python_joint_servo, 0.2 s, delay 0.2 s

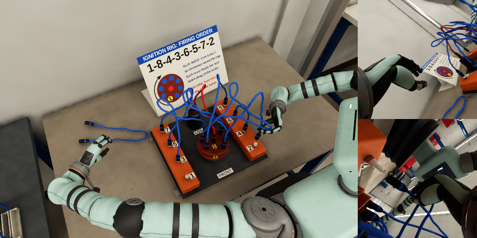R joints 76 55 -95 96 -19 87 -55, 361 -37 177, -1 100 2, -99 -1 10, 0, tips 12 32 105, 22 43 106, 4 43 106. L joints 81 85 -120 49 -105 -101 -88, 524 513 240, 49 -57 -66, -40 52 -75, 22, tips 13 -22 105, 20 -57 105, 5 -57 105. Torso joints 258. Base. Camera 4 460 1052, 52 -22 -83, -43 -90 -3
right.servo_j([1.326, 0.962, -1.656, 1.673, -0.339, 1.522, -0.954])
right.gripper.move(0.000)
right.move_thumb(0.012, 0.032, 0.105)
right.move_index(0.022, 0.043, 0.106)
right.move_middle(0.004, 0.043, 0.106)
left.servo_j([1.412, 1.491, -2.098, 0.852, -1.825, -1.756, -1.533])
left.gripper.move(0.022)
left.move_thumb(0.013, -0.022, 0.105)
left.move_index(0.020, -0.057, 0.105)
left.move_middle(0.005, -0.057, 0.105)
torso.move(0.258)
base.move(0.000, 0.000, 0.000)

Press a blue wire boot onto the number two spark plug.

right.servo_j([1.304, 0.939, -1.652, 1.646, -0.318, 1.562, -0.942])
right.move_thumb(0.015, 0.054, 0.095)
right.move_index(0.017, 0.032, 0.101)
right.move_middle(0.004, 0.032, 0.100)
left.move_index(0.020, -0.057, 0.106)
